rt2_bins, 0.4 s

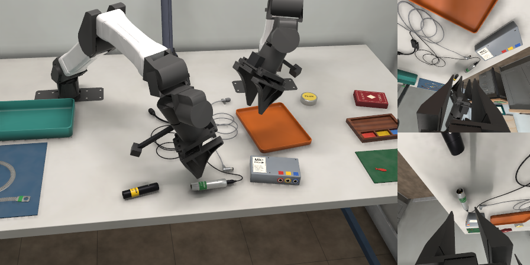R 489 11 64, 4 51 -86, -100 -4 -7, 46. L 377 176 151, 25 -48 -84, 91 41 4, 42. Camera 1312 -139 819, -78 15 -61, 15 99 4

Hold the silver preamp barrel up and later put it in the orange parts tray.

0 132 140 118 129 126 136 99 128 128 128 128 128 128 112
